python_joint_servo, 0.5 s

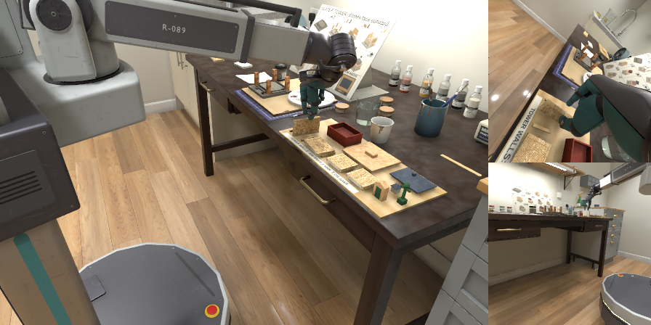R joints 29 77 110 37 -83 -102, 581 -175 837, 0 0 -100, 40 92 0, 9, tips 15 28 122, 15 67 123, 6 36 87, -9 31 79, -18 32 70. Torso joints 667. Base. Camera -150 -777 1267, 53 65 -54, 77 -64 -2
arm.servo_j([0.513, 1.348, 0.110, 0.645, -1.453, -1.785])
arm.gripper.move(0.009)
arm.move_thumb(0.015, 0.028, 0.122)
arm.move_index(0.015, 0.067, 0.123)
arm.move_middle(0.006, 0.036, 0.087)
arm.move_ring(-0.009, 0.031, 0.079)
arm.move_little(-0.018, 0.032, 0.070)
torso.move(0.667)
base.move(0.000, 0.000, 0.000)

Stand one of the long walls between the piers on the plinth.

arm.servo_j([0.514, 1.312, 0.114, 0.647, -1.424, -1.798])
arm.move_ring(-0.009, 0.032, 0.078)
arm.move_little(-0.017, 0.033, 0.071)
